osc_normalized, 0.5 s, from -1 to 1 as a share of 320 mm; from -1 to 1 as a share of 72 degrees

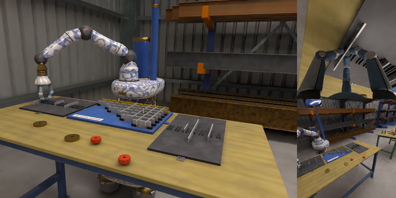R 486 -391 883, 1 0 -100, 1 100 0, 17, tips 0 -17 146, 15 8 147, -15 9 146. Base. Camera 1424 710 1207, -90 -36 -23, -38 93 3

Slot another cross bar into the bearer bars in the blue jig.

[-0.002, 0.001, -0.004, 0.000, 0.000, 0.000, 0.92, 0.000, 0.020, 0.001, -0.019, -0.011, -0.001, 0.016, -0.010, 0.001, 0.000, 0.000, 0.000]
